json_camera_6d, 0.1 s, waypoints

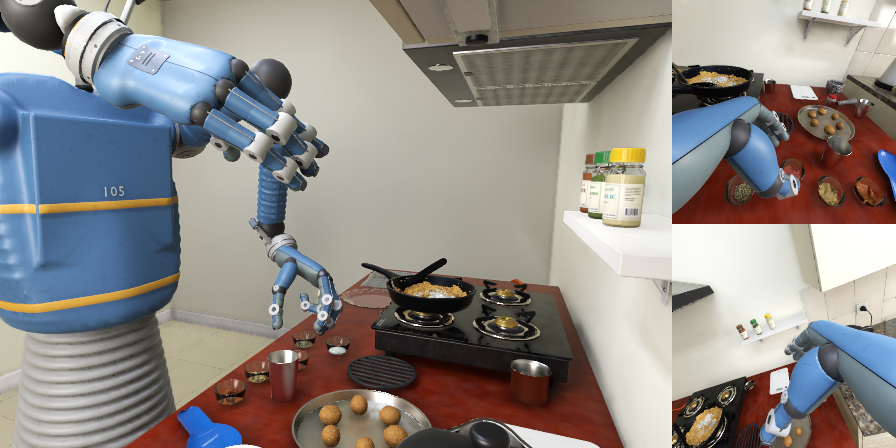R -101 -107 624, 50 56 66, 74 12 -66, 154, tips 26 -17 196, 37 167 199, 7 168 200, -22 168 194. L -91 244 1076, -13 86 -49, -98 -4 19, 82, tips 27 -20 198, 42 -129 200, 11 -129 200, -19 -65 107. Camera 486, 2 -99 -13
{"right": {"position": [-0.101, -0.107, 0.624], "rotation": [0.442, -0.824, 0.355, 0.745, 0.116, -0.657], "gripper": 0.154, "thumb": [0.026, -0.017, 0.196], "index": [0.037, 0.167, 0.199], "middle": [0.007, 0.168, 0.200], "ring": [-0.022, 0.168, 0.194]}, "left": {"position": [-0.091, 0.244, 1.076], "rotation": [-0.146, -0.500, -0.853, -0.981, -0.036, 0.189], "gripper": 0.082, "thumb": [0.027, -0.020, 0.198], "index": [0.042, -0.129, 0.200], "middle": [0.011, -0.129, 0.200], "ring": [-0.019, -0.065, 0.107]}}

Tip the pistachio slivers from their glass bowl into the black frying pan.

{"right": {"position": [-0.102, -0.107, 0.624], "rotation": [0.442, -0.824, 0.356, 0.745, 0.115, -0.658], "gripper": 0.154, "thumb": [0.026, -0.017, 0.196], "index": [0.037, 0.167, 0.199], "middle": [0.007, 0.168, 0.200], "ring": [-0.022, 0.168, 0.194]}, "left": {"position": [-0.090, 0.253, 1.076], "rotation": [-0.146, -0.492, -0.858, -0.981, -0.040, 0.190], "gripper": 0.083, "thumb": [0.027, -0.021, 0.198], "index": [0.042, -0.129, 0.200], "middle": [0.011, -0.129, 0.200], "ring": [-0.019, -0.065, 0.107]}}
